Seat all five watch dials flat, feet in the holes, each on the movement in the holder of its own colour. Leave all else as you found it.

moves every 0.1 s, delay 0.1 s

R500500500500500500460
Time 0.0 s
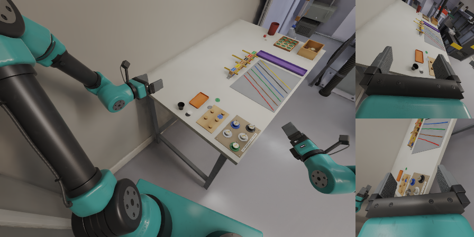C554 R611638335495521598578562491094 L473622391569516570572474435094

R498500501499498501460
R496500503499495501460
R492501507497490501460
R487502511493484502463
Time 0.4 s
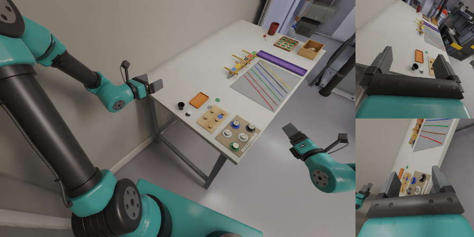C554 R610638336489522597577563494068 L473622391569516570572474435094

R481502516489478499500
R476504520485475495500
R472506523483475491500
R471507524482477487500
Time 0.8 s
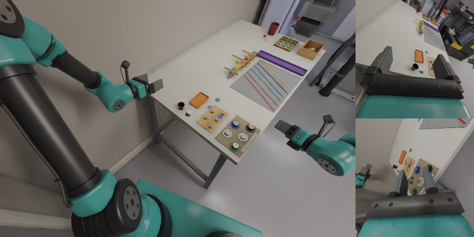C554 R601639343459540582579560510036 L473622392569516570572474435094

R471508525484481484500
R469509527486483482500
R467510527488484481500
R465511529492485481500
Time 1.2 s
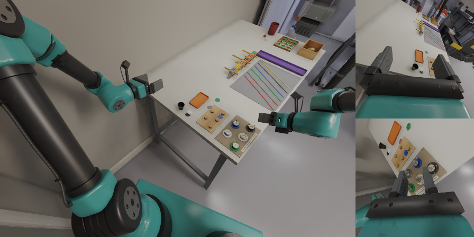C554 R588643355452567557587543522036 L473622392569516570572474435094

R463513531495486481500
R462514530497487482500
R462515530499488484500
R462516531500488486500
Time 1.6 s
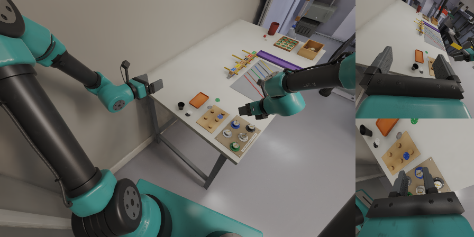C554 R572648369463582543590521539036 L473622392569516570572474435094

R462517531500488488500
R462518530500488489500
R463518529500487491500
R465519528499487491500
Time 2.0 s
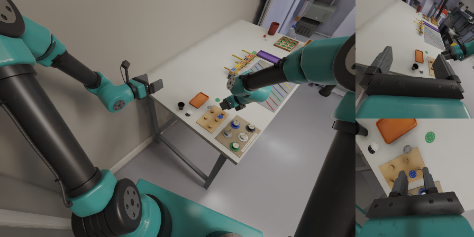C554 R555655383470588537583505556036 L473622392569516570572474435094

R468519527498487491500
R473515522497489492500
R479513517497491492500
R486509511498494494500
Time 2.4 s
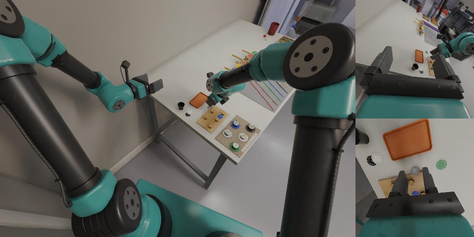C554 R542662394476593528571497570036 L473622392569516570572474435094

R491506507498496497500
hold
hold
hold
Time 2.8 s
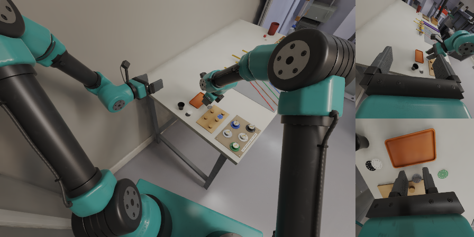C554 R539664397478594525568496574036 L473622392569516570572474435094

R500501500
hold
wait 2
R501503500
R501507499
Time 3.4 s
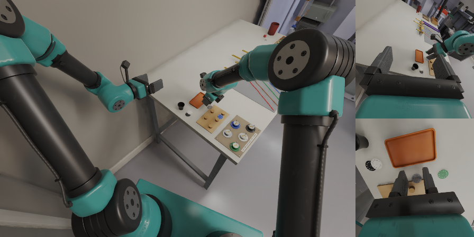C554 R539665397478594525568496574036 L473622391569516570572474435094

R502509498
R502509499
R502509499
R501509499
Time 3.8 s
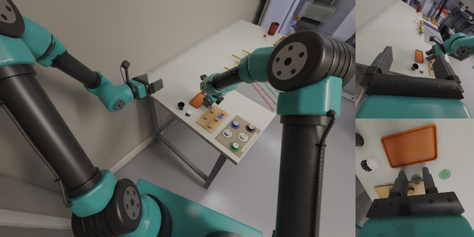C554 R539668397478594525568496574036 L473622391569516570572474435094

R501509499
R500507500
R500505500
hold
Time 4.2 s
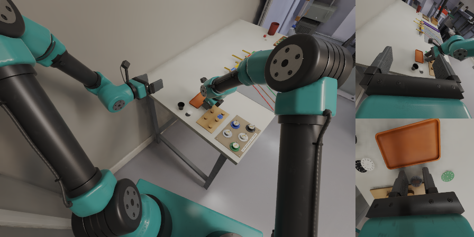C554 R540672396478594525568496574036 L473622391569516570572474435094

R500501500
R500501500500500499500
hold
hold
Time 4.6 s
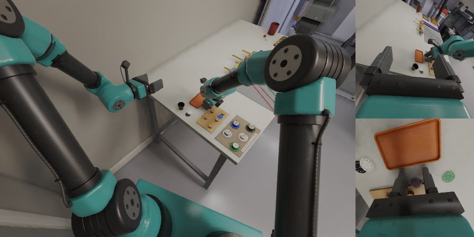C554 R539672396479594525568496574036 L473622391569516570572474435094

hold
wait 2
R500501500500500500491
hold
hold
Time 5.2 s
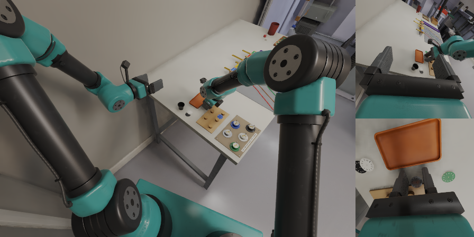C554 R539672396479595525568496574029 L473622392569516570572474435094

R501501501
hold
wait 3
R500499500501499500500
R500496500501499501500
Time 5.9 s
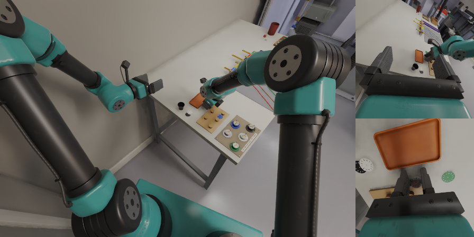C554 R540672396479595525568496573028 L473622392569516570572474435094

R500491499502499503500
R501486497503498505500
R504482492504496507500
R507480487505496509500
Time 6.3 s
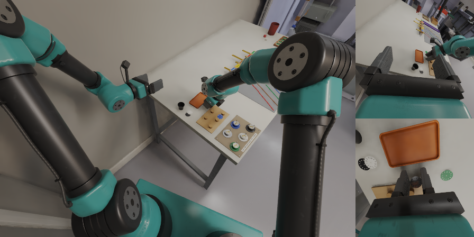C554 R540669396474593527566496575028 L473622391569516570572474435094

R510482481506497510500
R512485477506498511500
R512489475507499511500
R513491474508501511500
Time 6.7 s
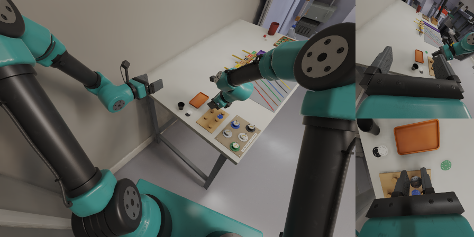C554 R544661388460585534563499578028 L473622391569516570572474435094

R513493474507503509500
R514496474507504507500
R514497474507506505500
R514498474506507504500
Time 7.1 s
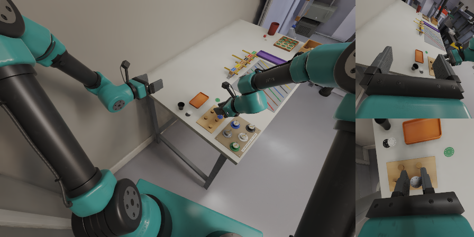C554 R549658376452575545566498575028 L473622391569516570572474435094

R513500474504507502500
R514501473503508500500
R513502474502509498500
R514503474500509496500
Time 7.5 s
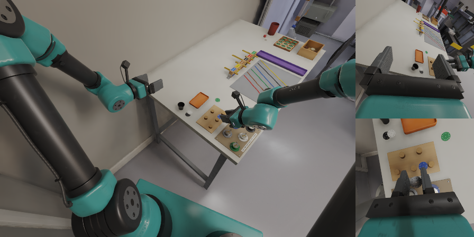C554 R555657365456570556575494566028 L473622391569516570572474435094

R513505476498507495500
R511505479497505495500
R508506483497504496500
R503504490497499498500
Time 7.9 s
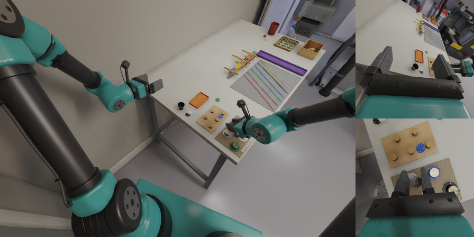C554 R561659354468574559581490557028 L473622391569516570572474435094

R500502495498493499500
R499501498498491499500
R501501499498491499500
R501501499499491499500
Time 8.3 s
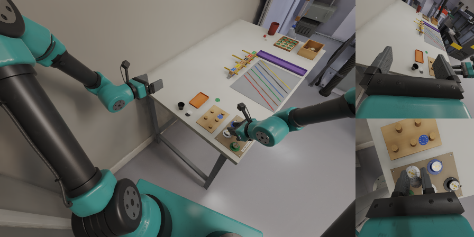C554 R562660351466577554577490563028 L473622391569516570572474435094

R501501499498492499500
R501501499498492499500
R501500500498493499500
hold
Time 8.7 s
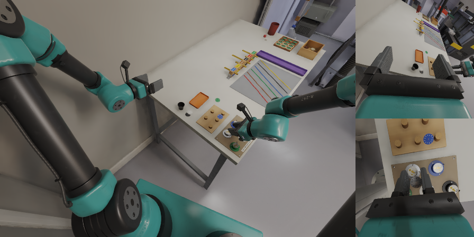C554 R562661351460578548568491573028 L473622392569516570572474435094

R499500501500499499500
hold
hold
hold
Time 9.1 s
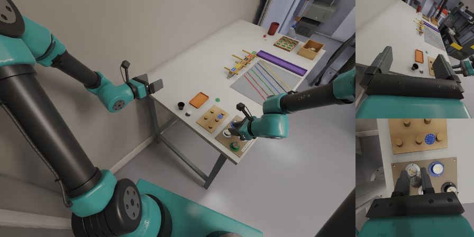C554 R562661351459579546565491575028 L473622391569516570572474435094

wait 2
R496502502
R491504504
R489506505
R490507505
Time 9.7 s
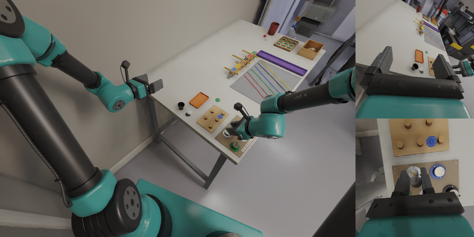C554 R560662352459579546565490575028 L473622392569516570572474435094

R492506505
R494505504500500499500
R496505502
R498504501
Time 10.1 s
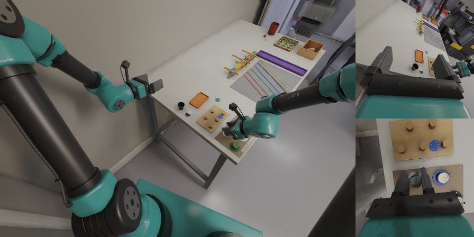C554 R556665354460580545565490575028 L473622391569516570572474435094

R499503500
hold
R500501500
hold
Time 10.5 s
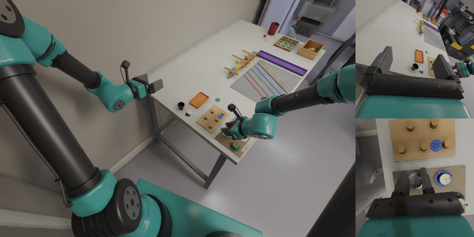C554 R556666354460580545565490575028 L473622391569516570572474435094

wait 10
R500500499
R500500500
R500500501
R500500501
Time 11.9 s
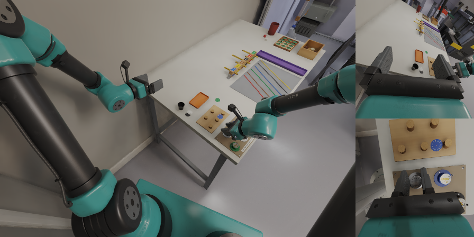C554 R556666354460580545565490575028 L473622391569516570572474435094

hold
hold
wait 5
R500501500
hold
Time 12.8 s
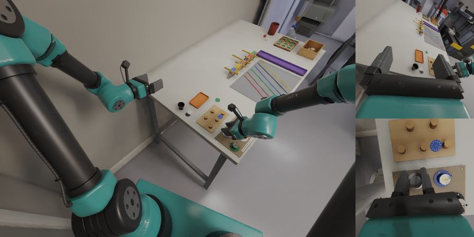C554 R556666354460580545565490575028 L473622391569516570572474435094

hold
hold
R500500500500500500508
hold
hold
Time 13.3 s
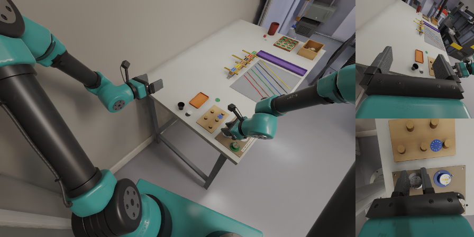C554 R556666354460580545565490575029 L473622391569516570572474435094

hold
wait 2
R500498500
R500496501501498499500
R496492503502494496500
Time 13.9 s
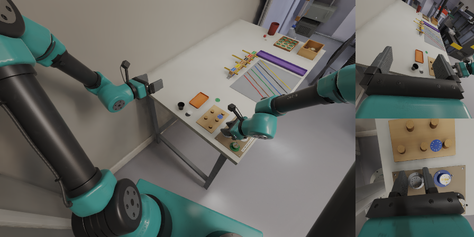C554 R556666354460580545565490575036 L473622391569516570572474435094

R492490506503489494500
R486490512504484492500
R480492517504480490500
R476495521504479489500
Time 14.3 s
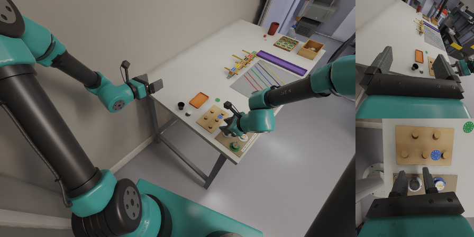C554 R553662357459581543551482584036 L473622392569516570572474435094

R475497522504478490500
R475499522502477490500
R474501521501477489500
R474502522500477489500
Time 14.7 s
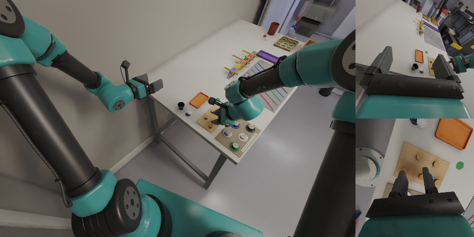C554 R542660367459585532517472595036 L473622391569516570572474435094

R473505523499477487500
R472507524499476484500
R472510524498476482500
R473514524496475480500
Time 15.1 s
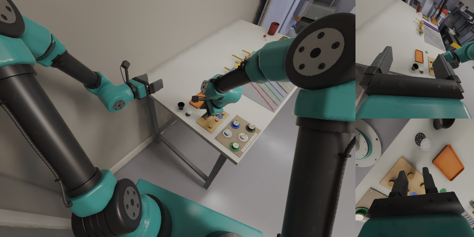C554 R530662377468593517476474594036 L473622392569516570572474435094

R477515520496478481500
R482516516496482483500
R489513510496488487500
R493510506497492491500
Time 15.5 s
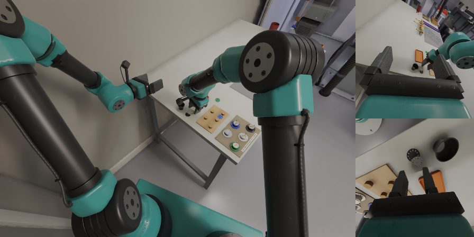C554 R520668386492600504442492581036 L473622392569516570572474435094

R497505503498496496500
hold
R500500500500500500500
hold
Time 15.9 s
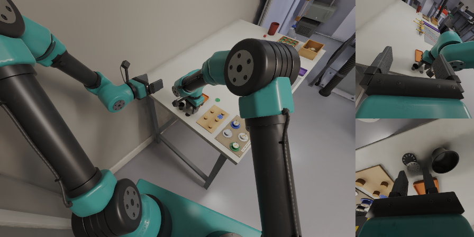C554 R518671388500600500435500576036 L473622391569516570572474435094

hold
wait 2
R500502500
R500505500
R500507500
